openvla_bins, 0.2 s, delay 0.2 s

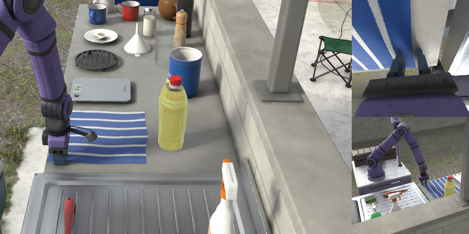R -352 123 1583, -7 82 56, 8 57 -82, 29. Camera 977, 7 -84 -54

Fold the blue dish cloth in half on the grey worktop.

128 124 129 128 128 127 41
